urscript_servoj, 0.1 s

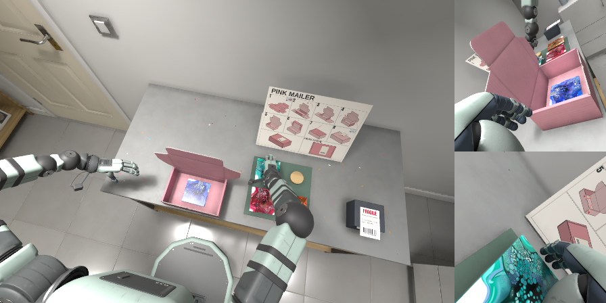R joints 91 23 19 69 -1 12 -33, 610 -269 822, 3 0 -100, 100 8 3, 81, tips 12 -29 92, 18 107 92, 3 107 94, -11 107 91. L joints 132 58 -1 106 -12 -34 -93, 403 277 966, -12 -28 -95, -52 84 -18, 78, tips 12 6 105, 17 -84 105, 4 -85 106, -11 -85 102. Torso joints 831. Base. Camera 253 -172 1819, 38 9 -92, 24 -97 0
servoj([1.5945, 0.4024, 0.3340, 1.2114, -0.0091, 0.2124, -0.5795]) # right
rq_move(0) # right
set_thumb([0.012, -0.029, 0.092]) # right
set_index([0.018, 0.107, 0.092]) # right
set_middle([0.003, 0.107, 0.094]) # right
set_ring([-0.011, 0.107, 0.091]) # right
servoj([2.2986, 1.0121, -0.0237, 1.8585, -0.2053, -0.5849, -1.6248]) # left
rq_move(8) # left
set_thumb([0.012, 0.006, 0.105]) # left
set_index([0.017, -0.084, 0.105]) # left
set_middle([0.004, -0.085, 0.106]) # left
set_ring([-0.011, -0.085, 0.102]) # left
set_torso([0.831])
set_base([0.000, 0.000, 0.0000])

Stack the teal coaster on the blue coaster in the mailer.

servoj([1.5939, 0.4022, 0.3341, 1.2095, -0.0091, 0.2113, -0.5793]) # right
set_thumb([0.012, -0.021, 0.097]) # right
set_index([0.018, 0.097, 0.099]) # right
set_middle([0.003, 0.097, 0.101]) # right
set_ring([-0.011, 0.096, 0.098]) # right
servoj([2.2971, 1.0116, -0.0223, 1.8574, -0.2056, -0.5852, -1.6241]) # left
set_thumb([0.013, 0.005, 0.105]) # left
set_middle([0.004, -0.085, 0.105]) # left
set_base([0.000, 0.000, -0.0001])
